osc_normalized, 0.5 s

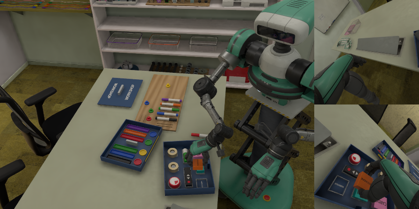R 559 0 98, -1 -1 -100, 73 -68 0, 40, tips 15 19 124, 23 74 125, 6 74 125, -10 42 56, -22 42 51. L 552 294 246, 1 0 -100, -100 0 -1, 96, tips 15 12 123, 21 -106 124, 4 -106 125, -13 -107 122, -28 -104 102. Base. Camera 1216 642 1196, -45 -63 -63, -78 62 -6

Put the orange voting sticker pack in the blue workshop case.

[0.086, 0.252, -0.130, -0.004, -0.001, 0.119, 0.47, 0.000, 0.000, 0.000, 0.000, 0.000, 0.000, 0.000, 0.000, 0.000, 0.000, 0.000, 0.000, 0.000, 0.000, 0.000, 0.000, 0.000, 0.000, 0.000, 0.000, 0.000, -1.00, 0.000, 0.000, 0.000, 0.000, 0.000, 0.000, 0.000, 0.000, 0.000, 0.000, 0.000, 0.000, 0.000, 0.000, 0.000, 0.000, 0.000, 0.000]
